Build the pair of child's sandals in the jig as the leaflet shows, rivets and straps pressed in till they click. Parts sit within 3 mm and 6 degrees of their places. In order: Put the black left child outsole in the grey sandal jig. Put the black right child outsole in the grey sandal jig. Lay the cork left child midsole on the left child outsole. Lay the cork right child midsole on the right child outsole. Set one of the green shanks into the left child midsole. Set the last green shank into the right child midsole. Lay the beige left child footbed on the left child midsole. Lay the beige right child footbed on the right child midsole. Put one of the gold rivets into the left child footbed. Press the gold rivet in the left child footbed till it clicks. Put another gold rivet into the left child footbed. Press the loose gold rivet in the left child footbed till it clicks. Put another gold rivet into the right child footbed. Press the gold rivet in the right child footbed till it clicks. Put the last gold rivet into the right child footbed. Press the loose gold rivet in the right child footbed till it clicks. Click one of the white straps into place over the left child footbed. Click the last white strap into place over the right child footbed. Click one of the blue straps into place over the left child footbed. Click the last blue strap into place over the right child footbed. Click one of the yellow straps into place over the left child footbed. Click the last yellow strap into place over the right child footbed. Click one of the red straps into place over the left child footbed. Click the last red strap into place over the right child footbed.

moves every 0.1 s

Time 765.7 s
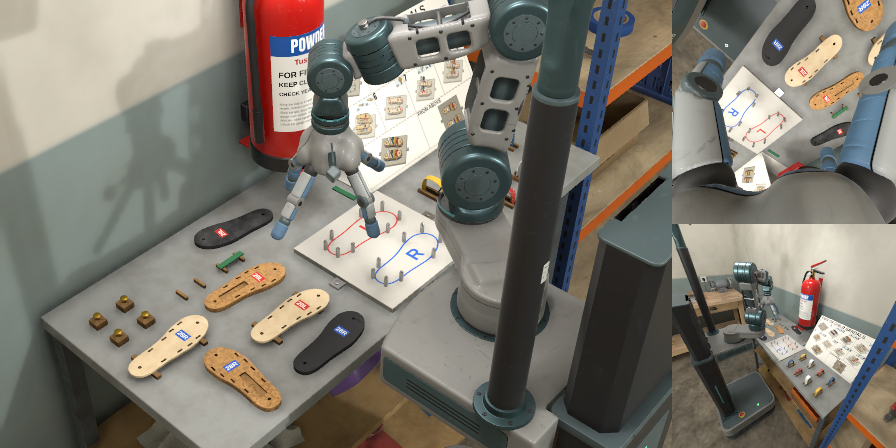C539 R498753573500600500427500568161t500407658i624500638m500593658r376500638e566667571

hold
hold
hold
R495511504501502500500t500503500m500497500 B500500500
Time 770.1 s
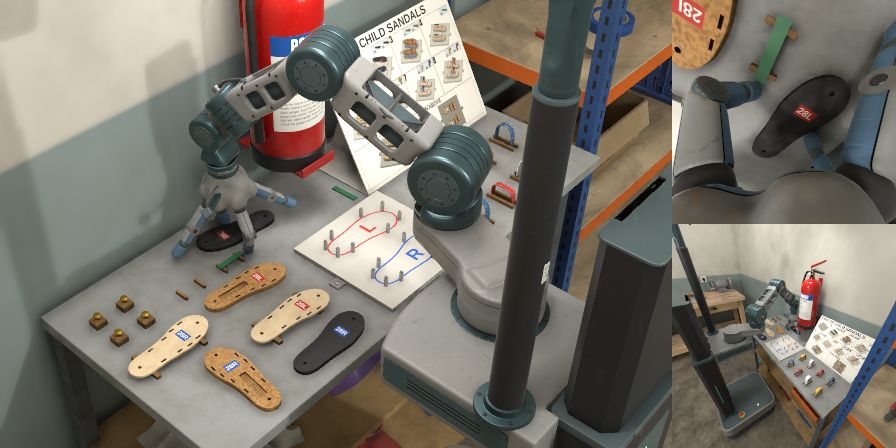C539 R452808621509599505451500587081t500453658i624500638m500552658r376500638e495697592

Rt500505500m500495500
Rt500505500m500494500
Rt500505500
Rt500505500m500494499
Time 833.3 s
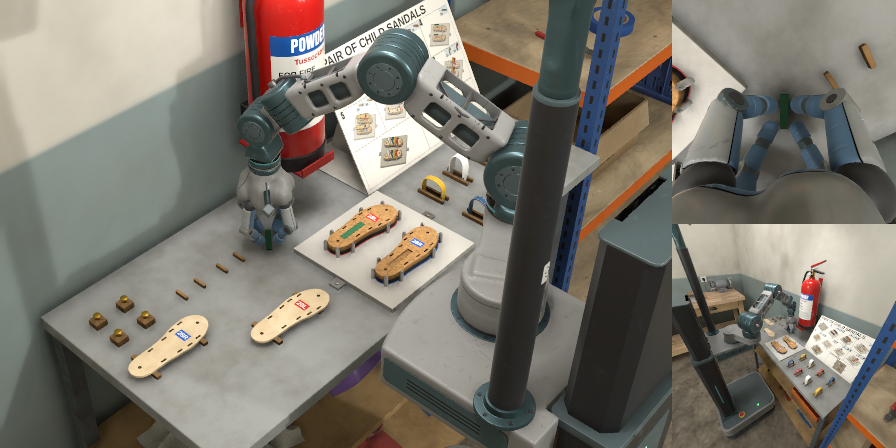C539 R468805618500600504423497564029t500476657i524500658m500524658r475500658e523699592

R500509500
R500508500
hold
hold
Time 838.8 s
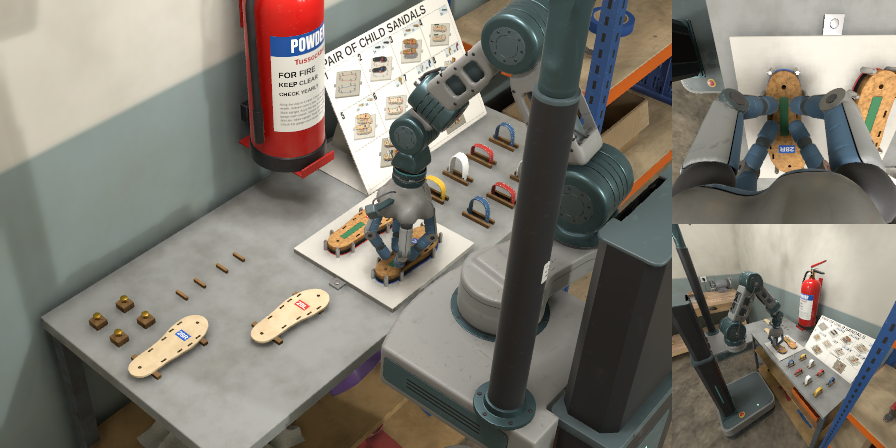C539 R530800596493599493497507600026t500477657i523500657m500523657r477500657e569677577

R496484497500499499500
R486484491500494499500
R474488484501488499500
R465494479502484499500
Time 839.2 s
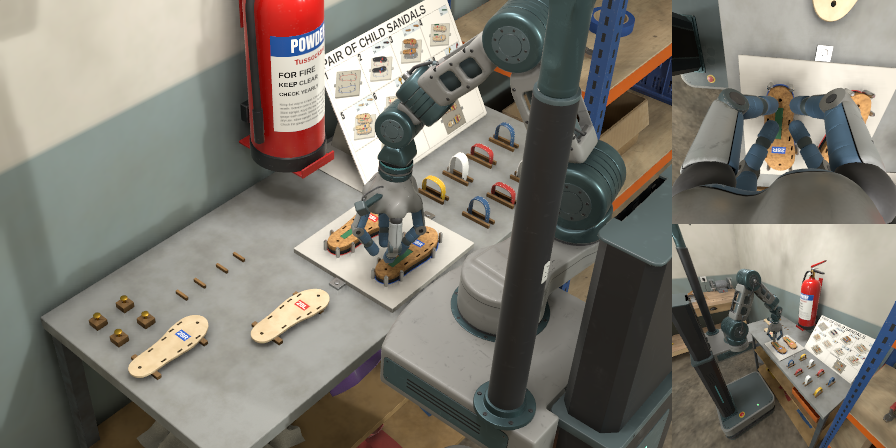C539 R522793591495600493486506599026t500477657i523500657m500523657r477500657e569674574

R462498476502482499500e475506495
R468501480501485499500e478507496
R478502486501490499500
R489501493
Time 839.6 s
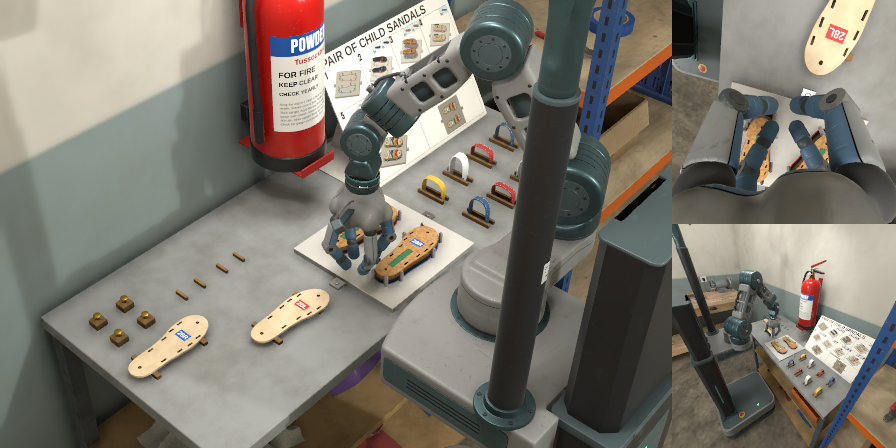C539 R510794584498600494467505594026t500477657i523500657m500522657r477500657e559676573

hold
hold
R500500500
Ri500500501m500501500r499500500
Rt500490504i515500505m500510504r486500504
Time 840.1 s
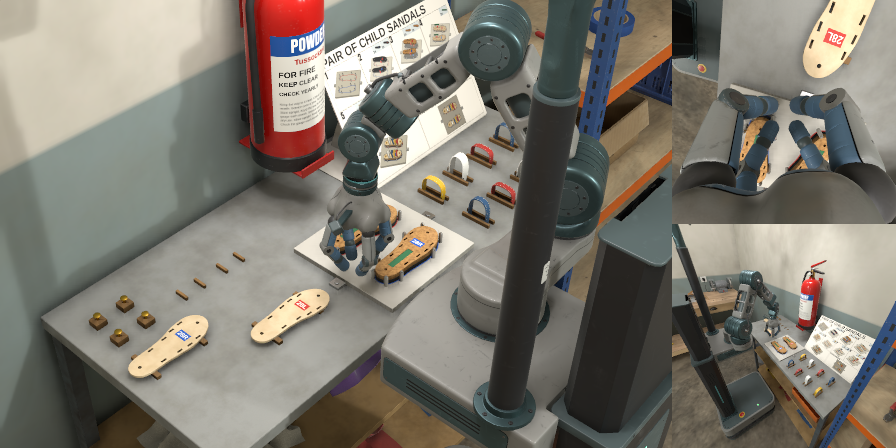C539 R510794584498600494467505594026t500477657i523500657m500522657r477500657e559676573

Rt500467507i549500506m500533507r455500507
Rt500448504i576500495m500556504r428500498
Rt500445497i576500484m500560497r421500483
Rt500460493i558500476m500543493
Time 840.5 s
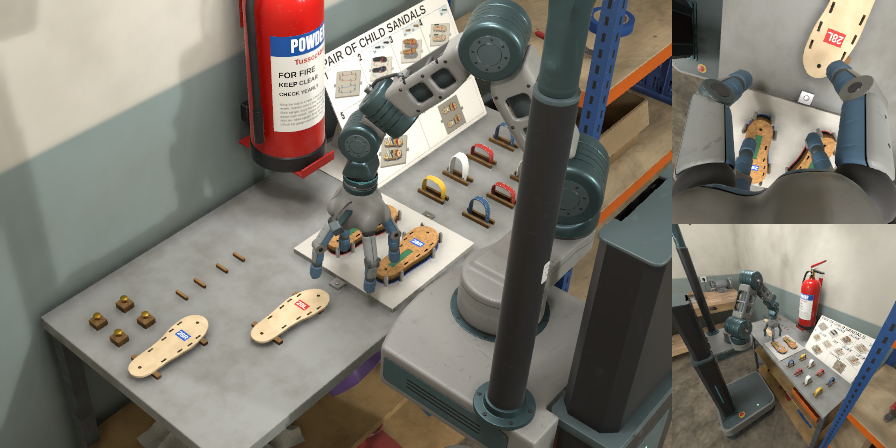C539 R510794584498600494467505594124t500428663i589500659m500571664r413500660e559676573

Rr471500485
R500500500500499500500i516500488r486500490
Ri508500494r489500492
R500499500t500505500m500495500r491500492
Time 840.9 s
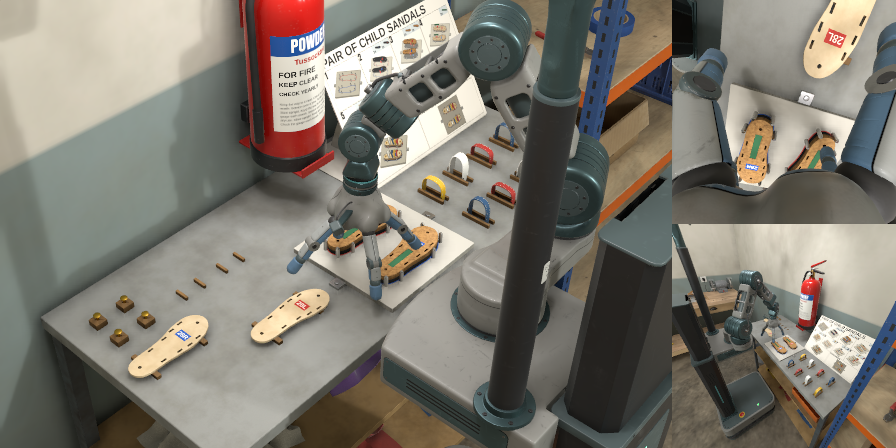C539 R510794584498600494466505594161t500407657i622500640m500593658r382500643e559676573

R500491500t500512500m500488500
R498484499t500512500
R492485495500497500500t500511500m500489500
R483491490501493500500t500511500m500489500
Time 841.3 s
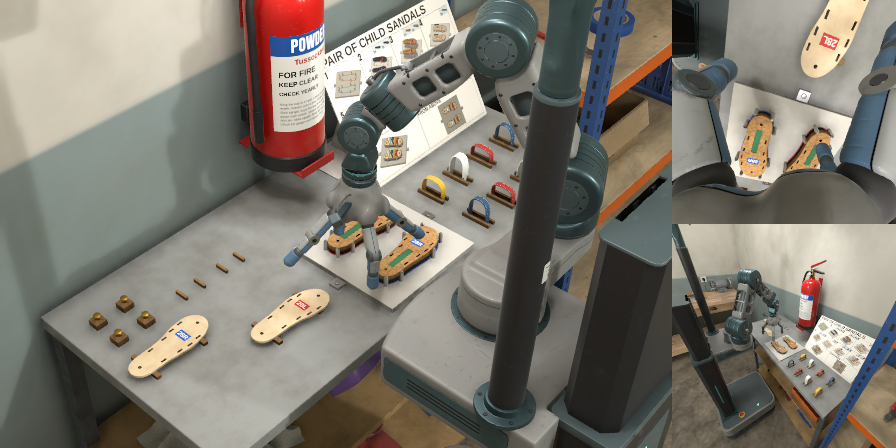C539 R508789583498600494465505594141t500420658i624500638m500580658r376500638e560675572

R472499483502488499500t500511500m500489500
R463505477502485499500t500511500m500489500
R459509475502483499500t500511500m500490500
R459512476503483500500t500511500m500489500
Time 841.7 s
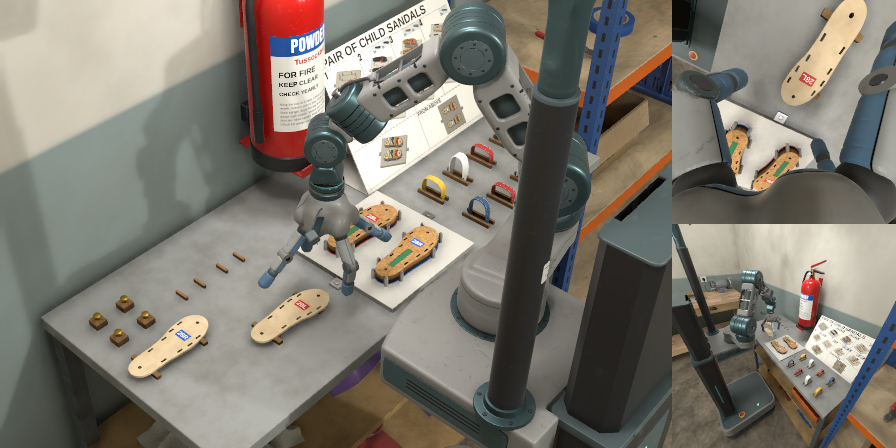C539 R494790574500600497446503584115t500434658i624500638m500568658r376500638e548678571

R462514477502484501500t500511500m500489500e465517492
R467516480502486501500t500512500m500489500e470518491
R480517487501491501500t500512500m500489500
R491516494t500511500m500488500
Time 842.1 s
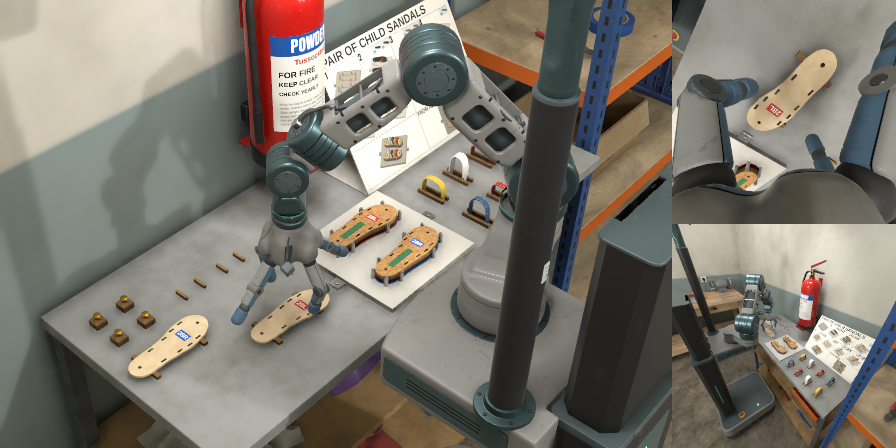C539 R480797566501600500430501572088t500449658i624500638m500555658r376500638e535685568

R498510499t500505500m500489500
Rt500503500m500494500
Rt500504499m500495499
Rt500501500m500498500
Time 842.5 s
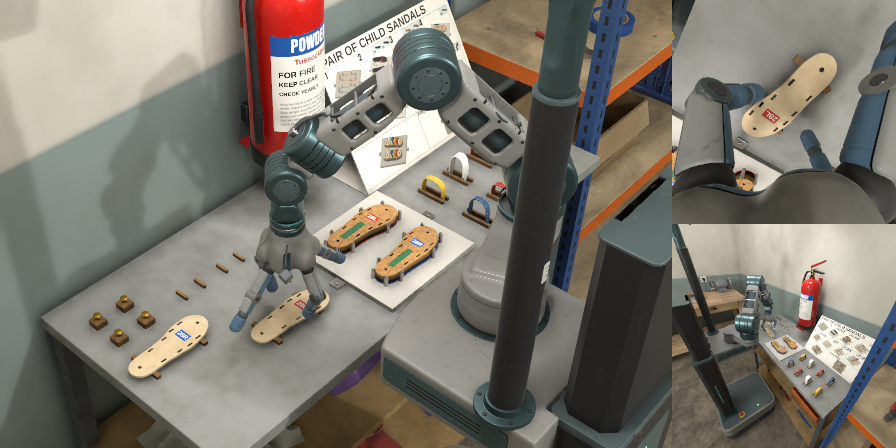C539 R480799566500600499430500572070t500456657i624500638m500545658r376500638e533686568

R500501501m500499500
R500507501501500500500t500499500
R500514501
R500516501
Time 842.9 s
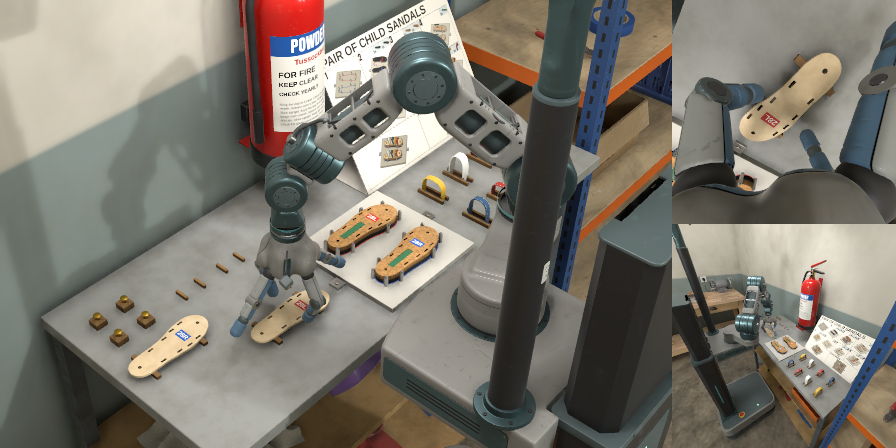C539 R480803566500600500430500572070t500456657i624500638m500545658r376500638e532687568

R500513501
R500511501
R500509500
R500505500
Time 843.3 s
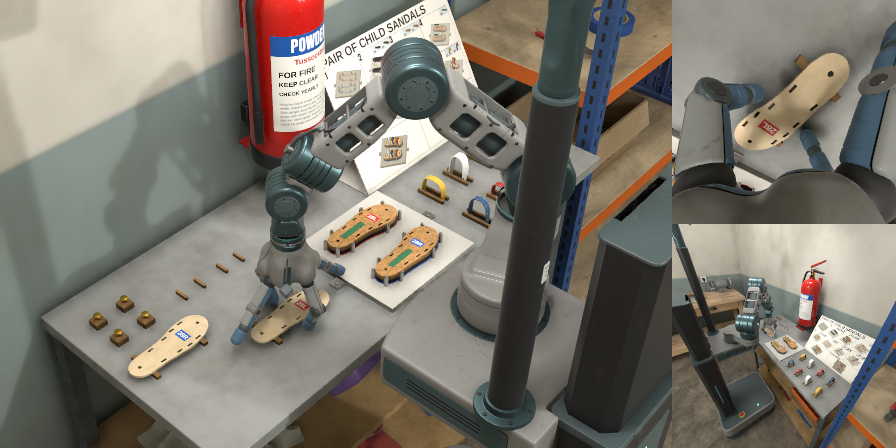C539 R480808567500600500430500572070t500456657i624500638m500545658r376500638e529690568

hold
hold
R500500500t500505500m500494499
hold
Rt500505500m500494500
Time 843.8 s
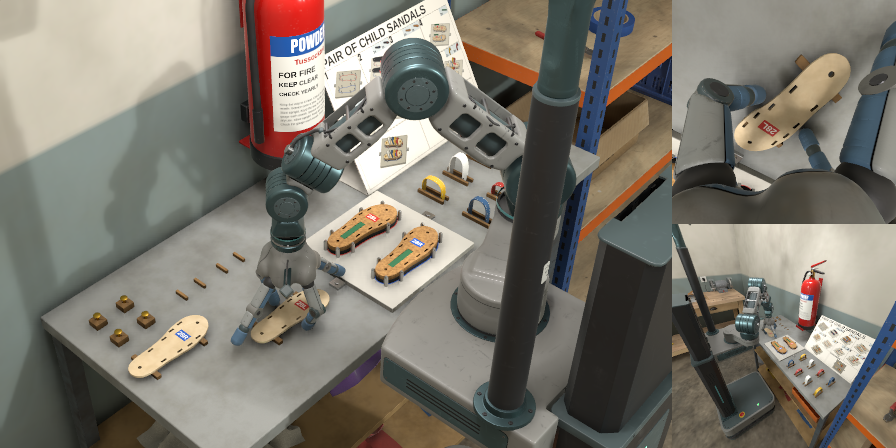C539 R480808567500600500430500572063t500459657i624500638m500541657r376500638e529690568

Rt500505500m500495500
Rt500505500m500496500
Rt500505500m500495500
Rt500505500m500495500
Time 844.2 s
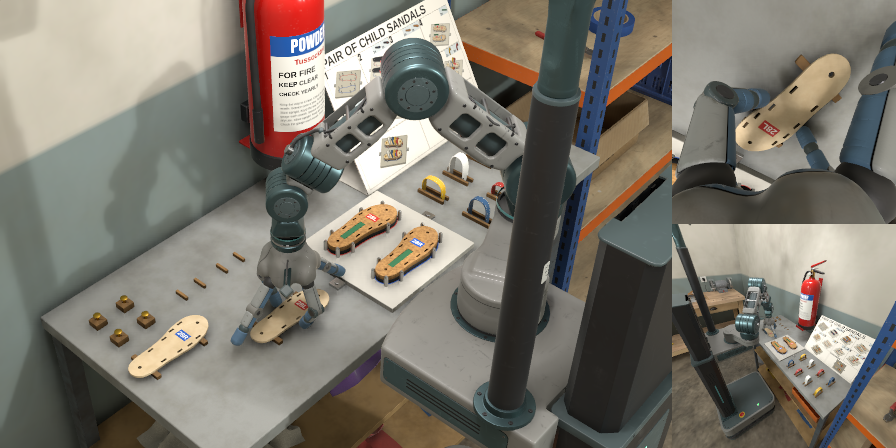C539 R480808567500600500430500572054t500464657i624500638m500537657r376500638e529690568

Rt500501499m500498499
Rt500504498i498500502m500493497r502500502
Ri494500505m500492497r506500505
R500497500t500505499i493500506r507500506
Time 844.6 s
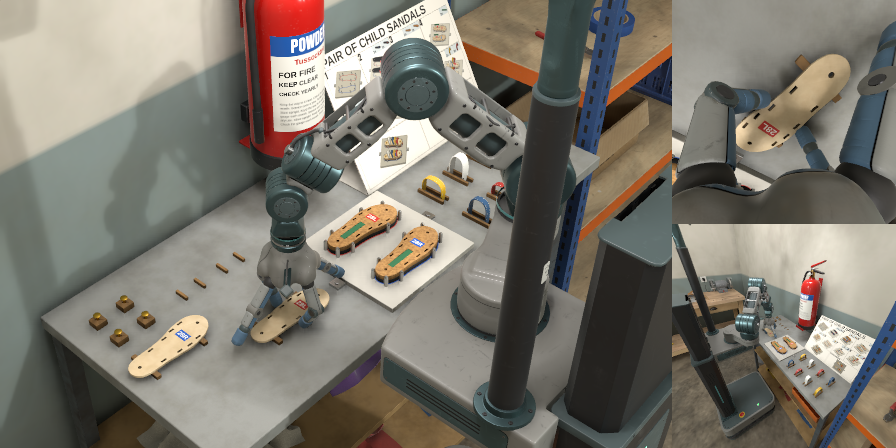C539 R480808567500600500430500572051t500465657i622500640m500535657r378500640e529690568

R500491500i493500506r507500506
R503485504i493500505r507500505
R507481512i493500505r507500505
R514481524r506500504
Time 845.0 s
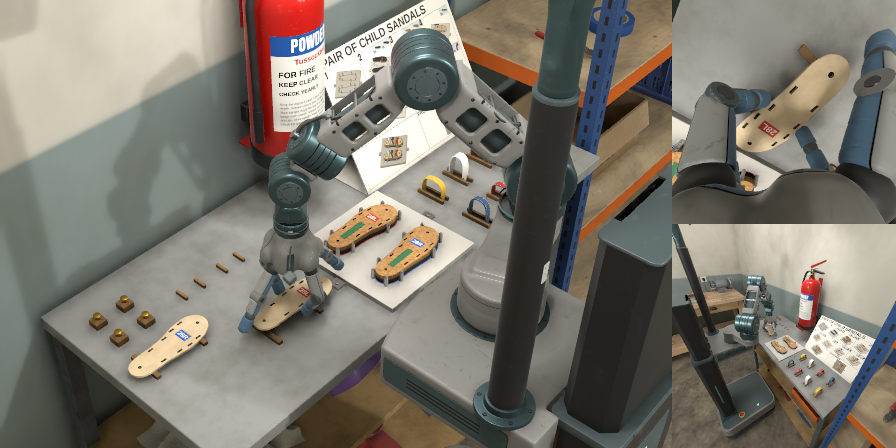C539 R481802569499600500430499572051t500466657i613500647m500535657r387500647e533686569

R522484537500501499500i493500504r507500505
R526487545i494500504r507500505
R528490547i494500504e526494516
R529492548i494500503r502500501
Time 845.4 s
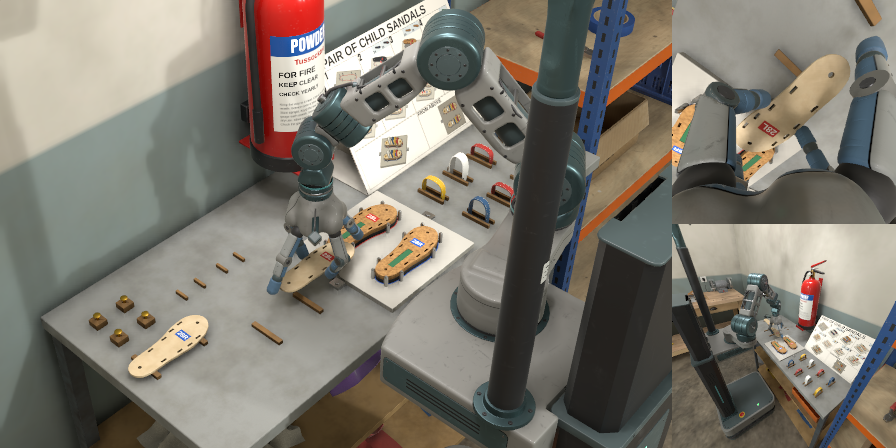C539 R493796589500600500431500572051t500466657i606500652m500535657r394500652e543682575

R529494548i497500501r499500499
R528497548
R528499548i499500501r501500500
R528502547
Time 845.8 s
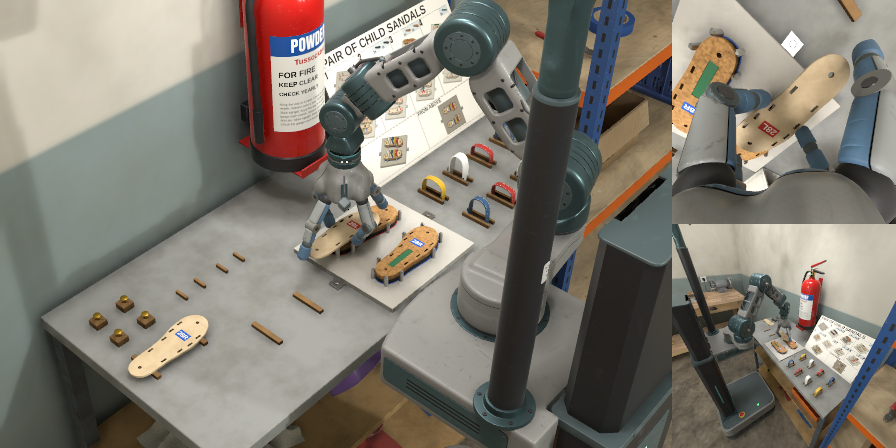C539 R504795607500600500431500572051t500466657i603500653m500535657r394500651e552681583

R527504546i499500501r503500502
R522506537r503500502e511508514
R514509523501500500500
R507509510
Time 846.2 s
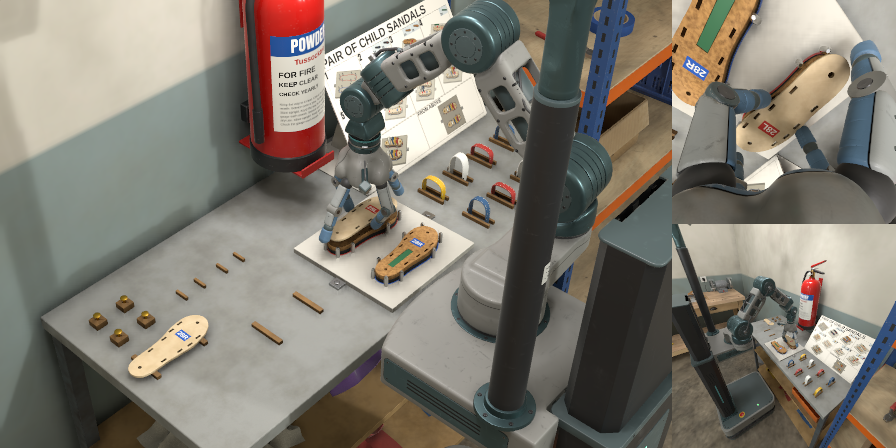C539 R514798623500600500431500572051t500466657i602500654m500535657r397500653e556684590

R501505504
hold
hold
hold
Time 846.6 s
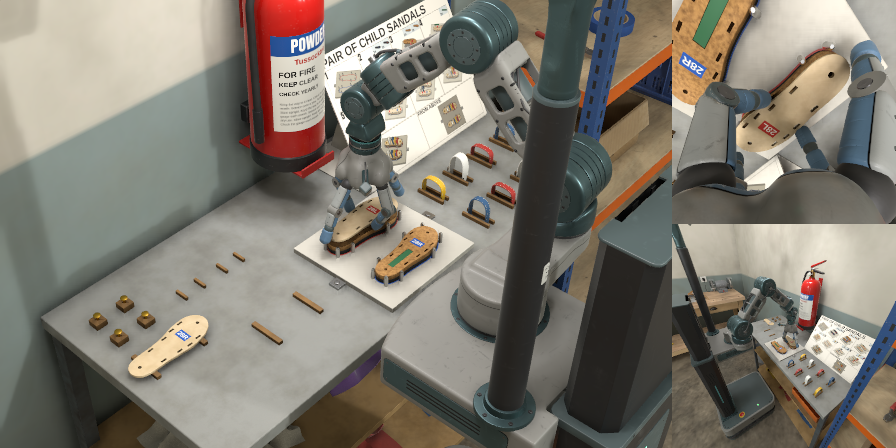C539 R514799623500600501431500572051t500466657i602500654m500535657r397500654e555684591

hold
R500504499
R500508499499500501500
R500508499
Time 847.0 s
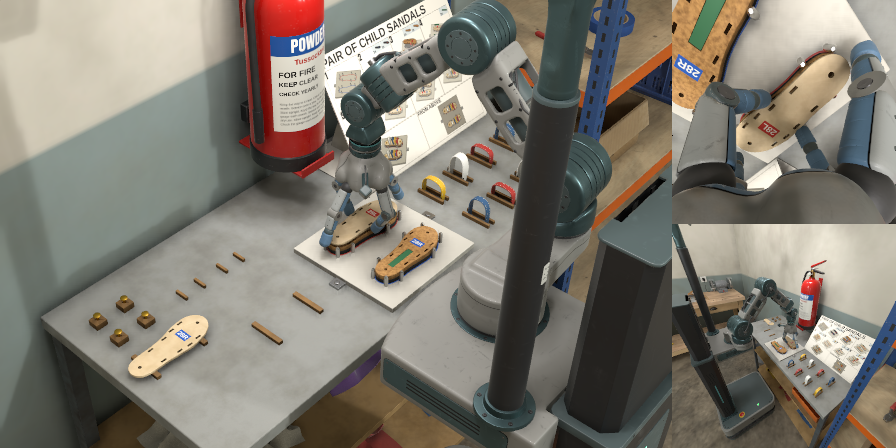C539 R514801623500600500431500572051t500466657i602500654m500535657r397500654e555685591

R501506500t500503499m500494499
R501504500t500501500m500498500
Rt500499500m500501500
R500500500t500497500m500503500
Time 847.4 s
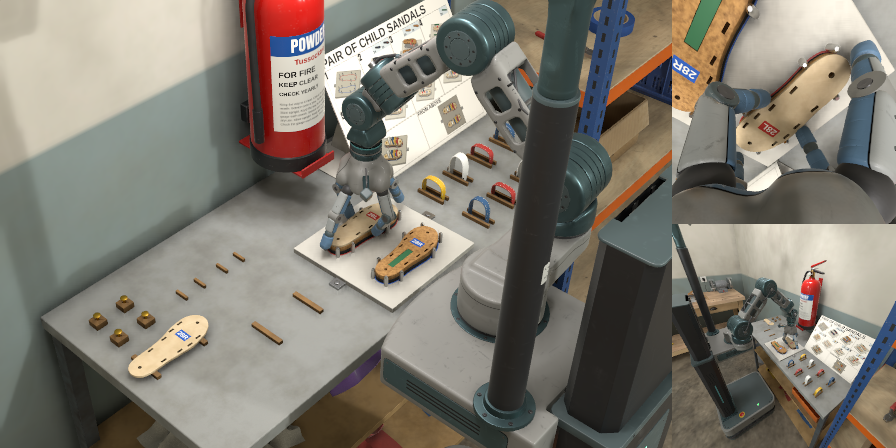C539 R514802623499600500431500572053t500464657i602500654m500537657r397500654e555686592

Rt500495500m500505500
Rt500493500i511500493m500506500r490500493
Rt500495500i514500491m500504500r486500491
Ri514500490r486500490
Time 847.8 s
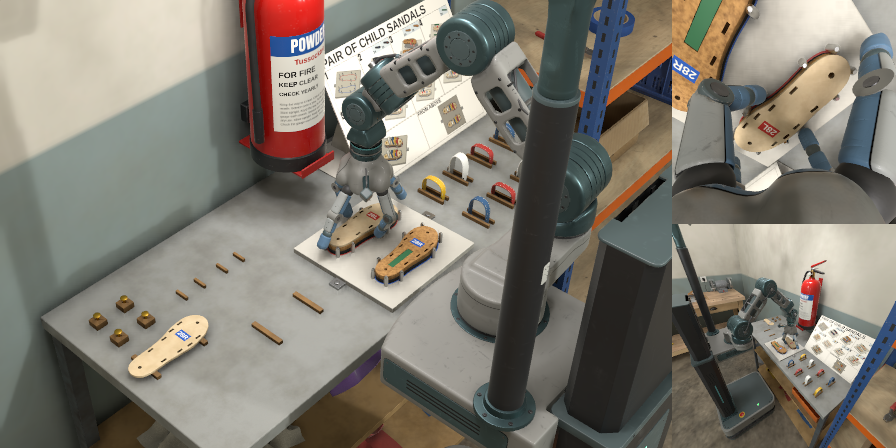C539 R514802623499600500431500572065t500458657i610500649m500542658r390500649e555686592

Ri513500490r487500490
hold
Ri507500495r494500495
hold
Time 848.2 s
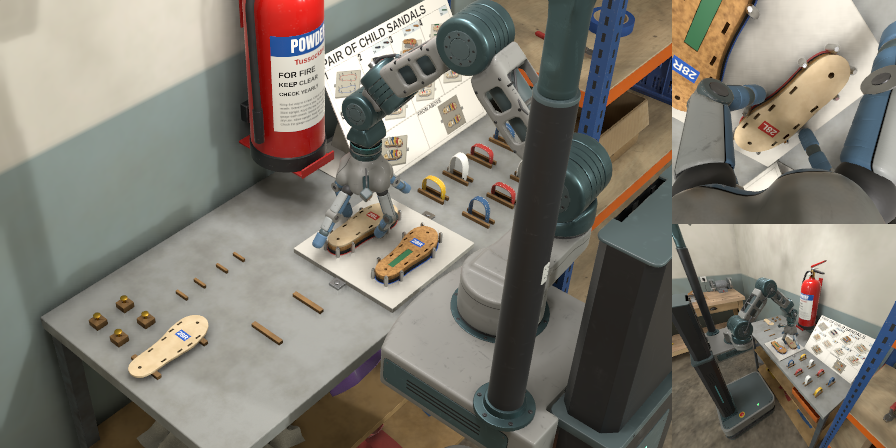C539 R514802623499600500431500572066t500458657i622500640m500542658r378500640e555686592

Rr498500498
R500498500t500498500m500502500
R499490499
R497483497m500502500
R490483490
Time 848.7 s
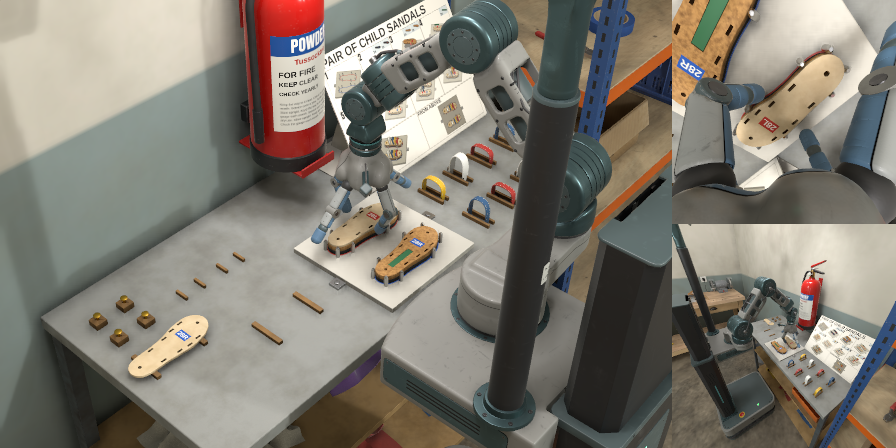C539 R514798623499600500431500572069t500456657i624500638m500544658r376500638e556684590

R481486482500499500500
R470489473
R463490467500498500500
R459491464
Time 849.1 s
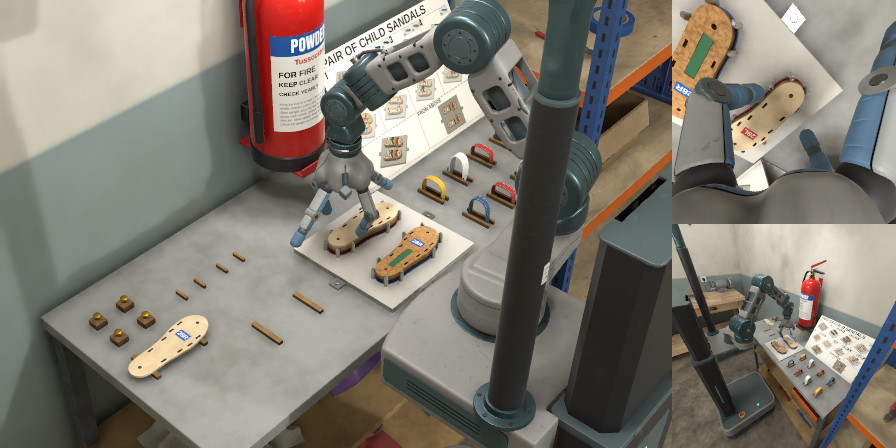C539 R502793612499600500430499571070t500456657i624500638m500544658r376500638e551681586

R459492463e478502487
R459494463499499500500e477505488
R459495463499498500500e475507489
R459497463500498500500
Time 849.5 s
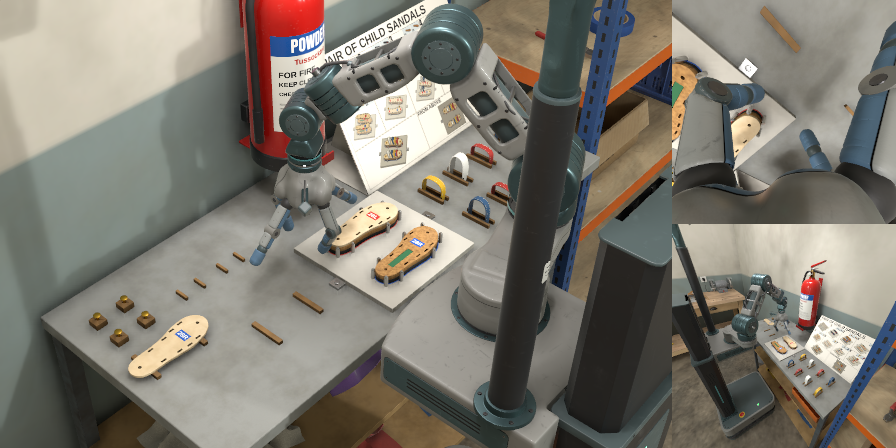C539 R484790596500600500428500570070t500456657i624500638m500544658r376500638e541683580

R459498462500498500500
R459498462
R459500463500498501500
R459502463
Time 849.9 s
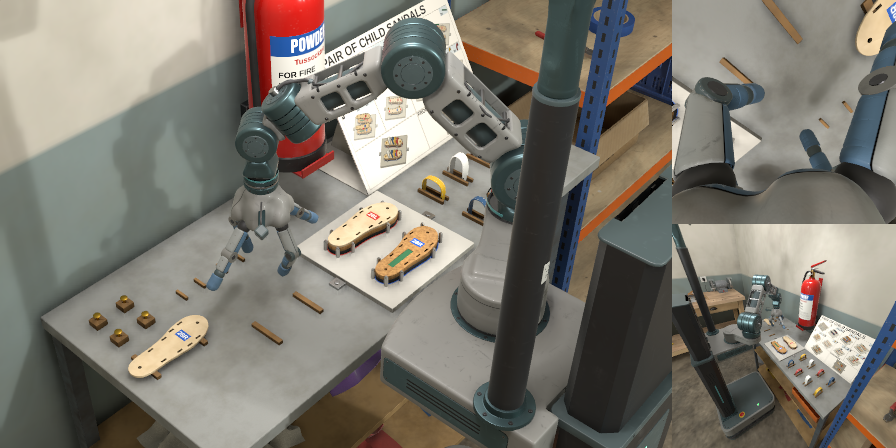C539 R468789582500600500427500568070t500456657i624500638m500544658r376500638e527686575

R459502463500498500500
R459503463e467516485
R459505463500498500500e468518484
R460507463
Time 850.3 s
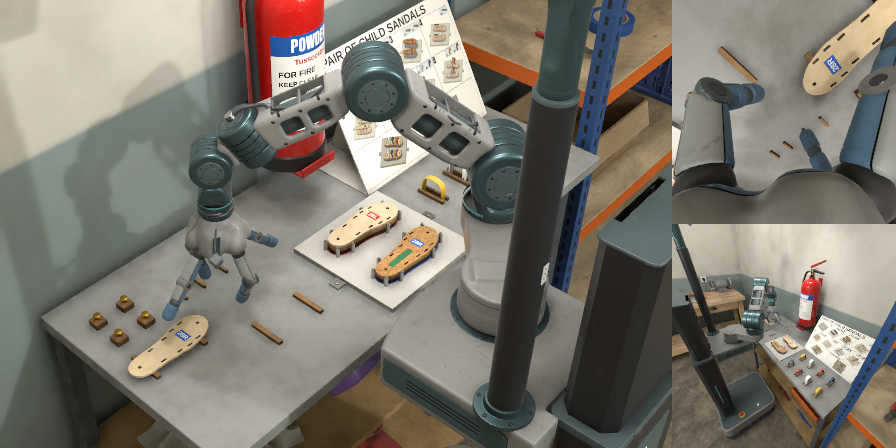C539 R448791564500600500425500566070t500456657i624500638m500544658r376500638e512693569

R459508463500498501500
R461508465
R465508468500499501500
R476512479e479518488
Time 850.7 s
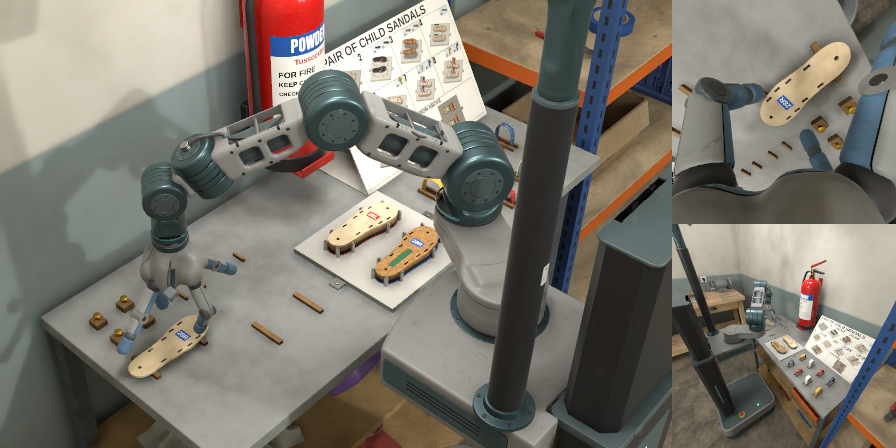C539 R432794549500600500424500565070t500456657i624500638m500544658r376500638e497701561

R489515490
R498510498
hold
hold
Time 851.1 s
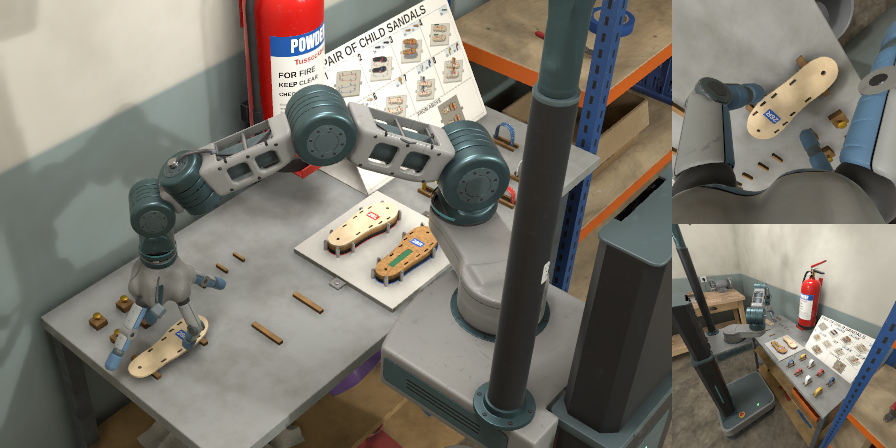C539 R429799547500600500424500565070t500456657i624500638m500544658r376500638e494704559

hold
hold
R500508501
R500516502
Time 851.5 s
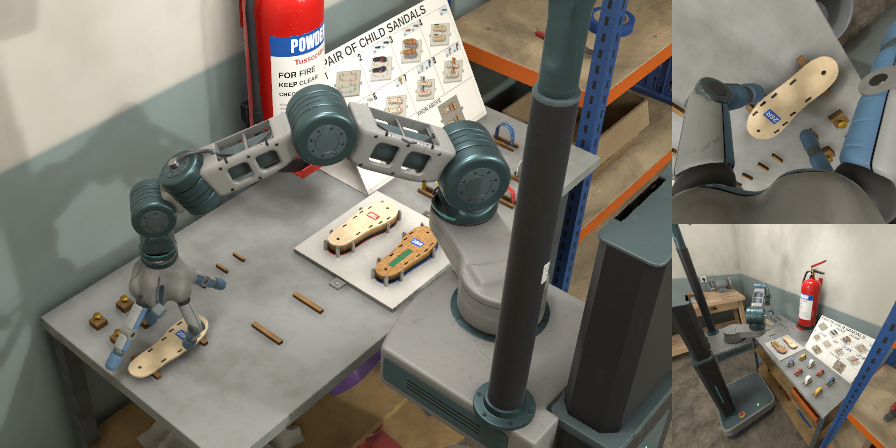C539 R429800547499600500424500565070t500456657i624500638m500544658r376500638e494705559

R500518502500499499500
R500515501
R500512500
R500510500
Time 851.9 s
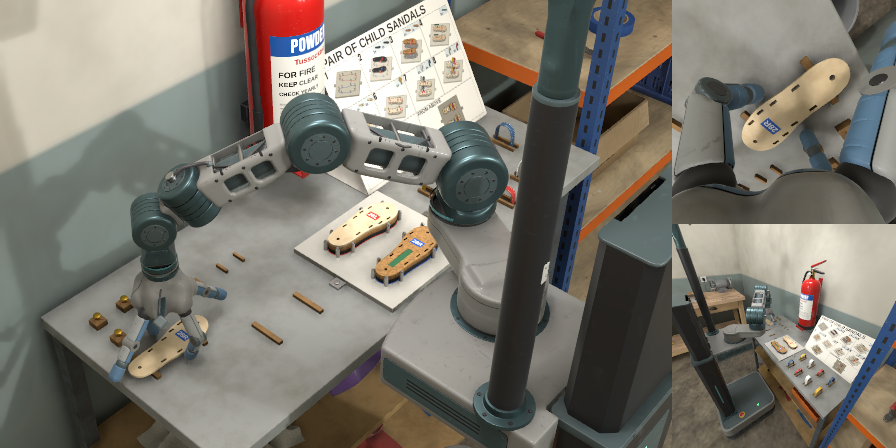C539 R429807547500600500423500564070t500456657i624500638m500544658r376500638e491708559

R500506500
hold
hold
Rt500505500m500495500
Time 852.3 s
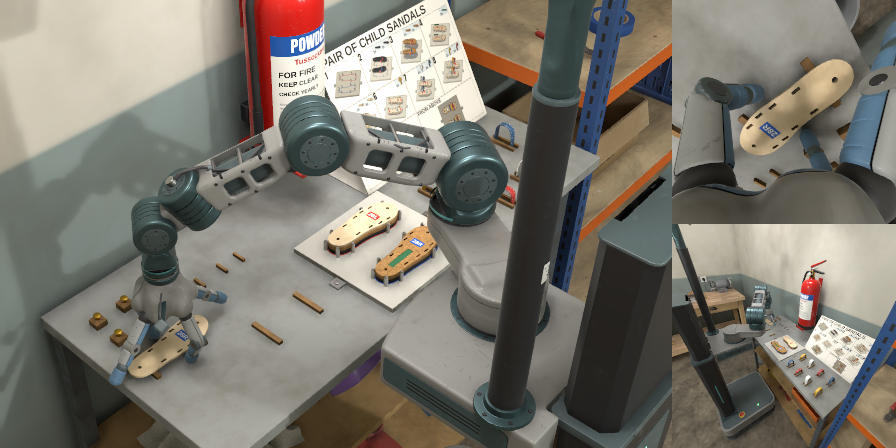C539 R429808547500600500423500564070t500456657i624500638m500544658r376500638e491709559

hold
Rt500505500m500495500
Rt500505500m500495500
Rt500505500m500495500
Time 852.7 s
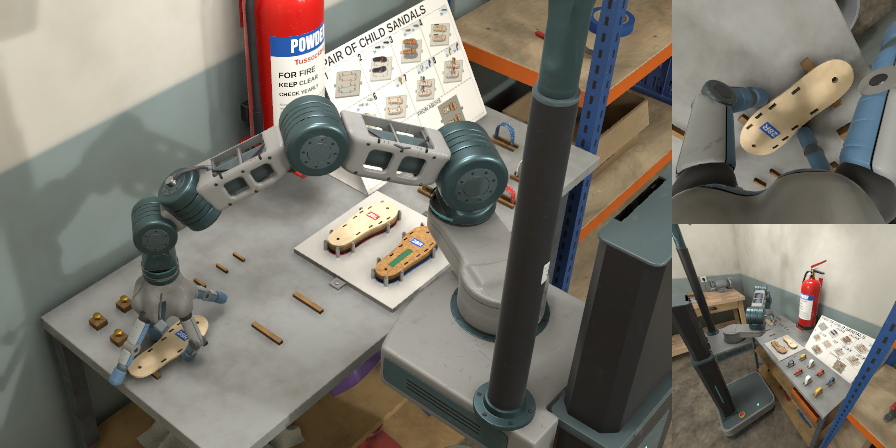C539 R429808547500600500423500564057t500463657i624500638m500538658r376500638e491709559

Rt500505500m500495500
Rt500505500m500495500
Rt500501499m500497499
Rt500504498i498500502m500492497r502500502
Ri494500505m500491497r506500505
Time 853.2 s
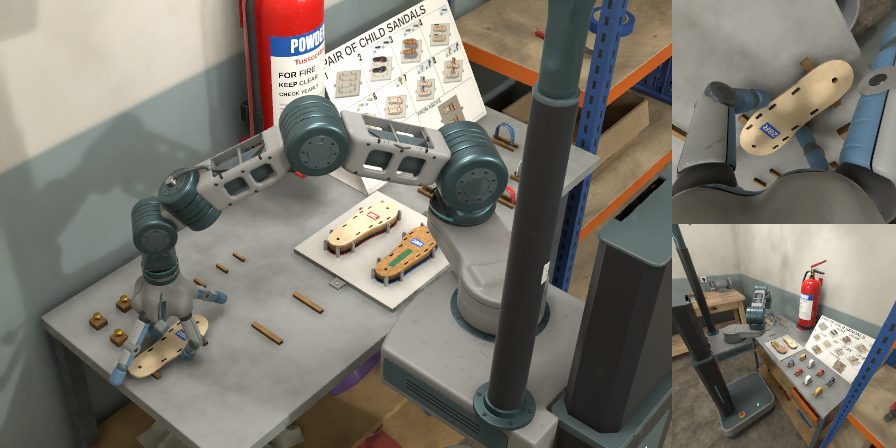C539 R429808547500600500423500564052t500465657i623500639m500535658r376500639e491709559

R500499500t500505499i493500506r507500506
R500494500t500505499i493500506r507500506
R502488501i493500505r507500505
R507483504i493500505r507500505
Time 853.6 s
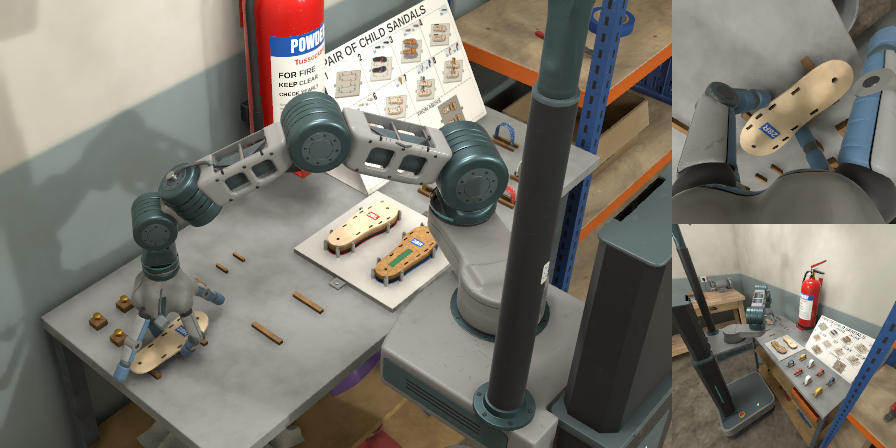C539 R429805548500600500423500564051t500465657i614500646m500535657r386500646e492708559

R515481508
R529484516i493500504r507500504
R540487522
R546489525i494500504r506500504e540479514
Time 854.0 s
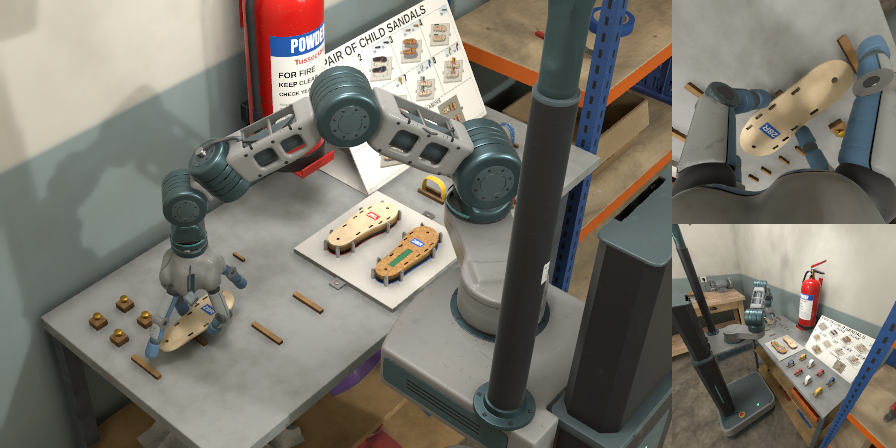C539 R443798555500600500423500564051t500465657i607500651m500535657r393500651e503699563

R547490525i495500503r506500503e541482513
R547491525
R547493525
R547494525
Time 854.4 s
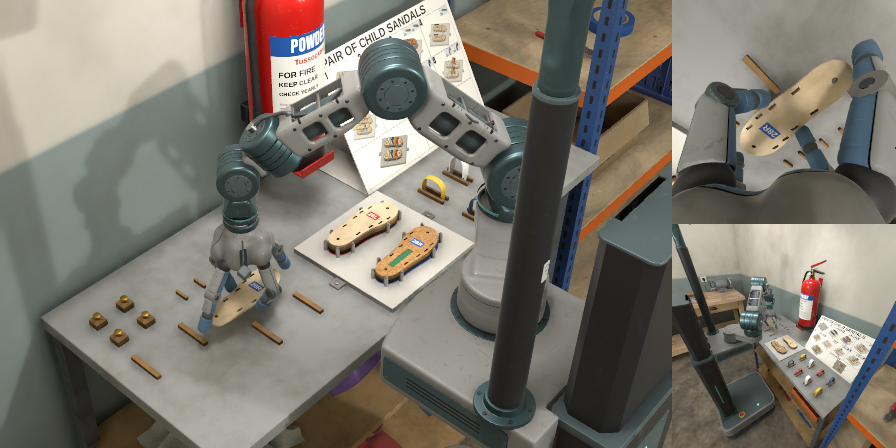C539 R463795565499600500423500564051t500465657i603500653m500535657r398500653e521690568

R547495525
R547495526
R547496526
R547498525
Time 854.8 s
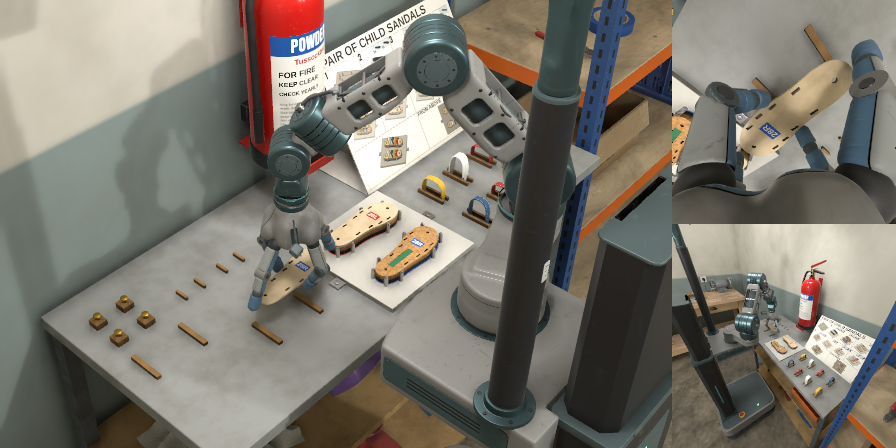C539 R481793575500600500423500564051t500465657i603500653m500535657r398500653e537682572

R547499525e536490505
R547500525
R548500525
R547501526
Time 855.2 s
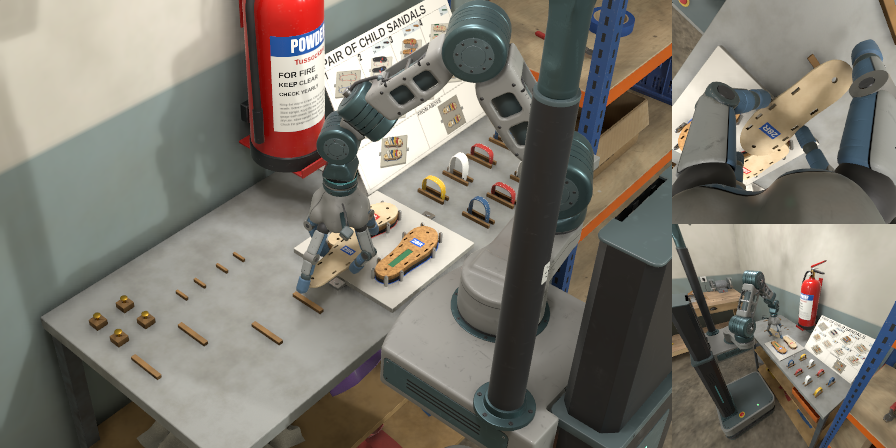C539 R504793587500600500423500564051t500465657i603500653m500535657r398500653e552677574

R547503526
R547505525
R547505525
R545505525
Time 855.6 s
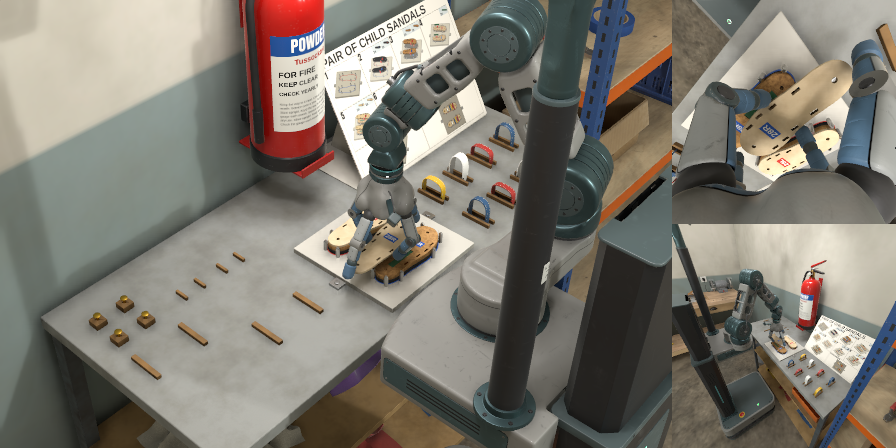C539 R522795596500600500423500564051t500465657i603500653m500535657r398500653e564675576

R541506522
R529509515e512503503
R515510508
R506507503
